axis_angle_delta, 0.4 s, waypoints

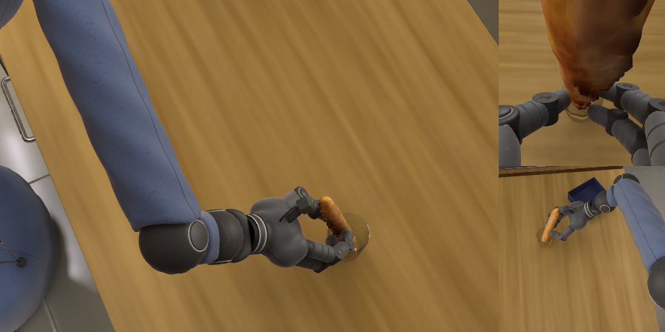R 582 -838 163, 68 -22 -69, -31 -95 0, 21, tips 0 -24 177, 15 23 178, -15 17 177. Camera 224 -1089 1454, 24 30 -92, 76 -65 -2

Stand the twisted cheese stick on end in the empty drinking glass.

position: 0.0 -0.1 -1.2; rotation: 0.41 0.87 -0.26 0.1; gripper: 0.6; thumb: 0.0 0.5 -0.2; index: 0.0 -0.7 -0.2; middle: 0.0 -0.1 0.0
